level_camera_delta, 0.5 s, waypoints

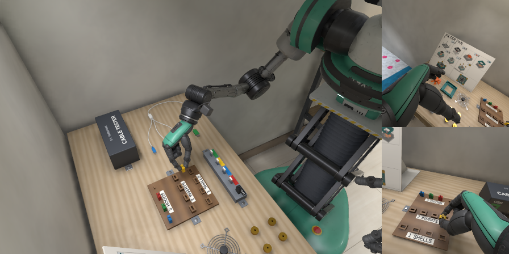R -43 665 467, 19 86 -48, -93 0 -38, 0, tips 15 37 124, 16 56 125, 7 44 64, -10 41 57, -22 41 51. L 307 454 218, -77 60 24, 26 -4 96, 96, tips 15 12 123, 21 -106 124, 4 -106 125, -13 -107 122, -28 -104 102. Base. Camera 737, -2 73 69, 100 2 0

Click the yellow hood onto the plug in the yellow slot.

R606503543500499499500t501507498i501493497m500501499r499502500l500500500 L500500500 B500500500
